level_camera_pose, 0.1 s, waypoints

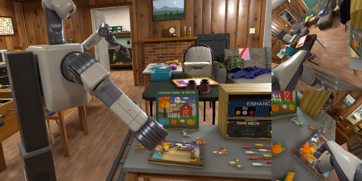R 79 553 1061, 4 100 3, 100 -3 -9, 18, tips 15 31 124, 24 63 125, 6 63 125, -10 42 61, -22 40 56. L -106 164 1527, 0 100 0, -82 0 -58, 96, tips 15 12 123, 21 -106 124, 4 -106 125, -13 -107 122, -28 -104 102. Base. Camera 611, -1 25 97, 100 6 0
R520638515504600503600497491018t500500500i500500500m500500500r500500500l500500500 L473541632500600500418500442096t500500500i500500500m500500500r500500500l500500500 B500500500

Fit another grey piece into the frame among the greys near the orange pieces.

R511638531502600501599498512018t500501500i500499500r500500502l500500501
